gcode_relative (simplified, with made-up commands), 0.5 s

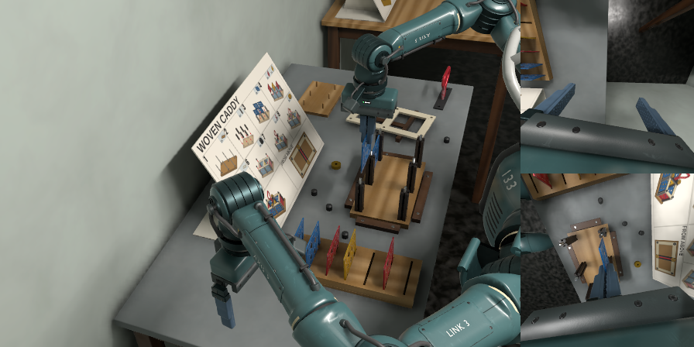R 447 -109 190, 0 -1 -100, 98 20 0, 2. L 418 398 215, 0 0 -100, 0 100 0, 110. Base. Camera 31 855 954, 46 -62 -63, -83 -55 -8

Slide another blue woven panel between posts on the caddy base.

T1 G91 G1 X0.0 Y-0.5 Z-19.7 A0.0 B0.0 C0.0 S0.0
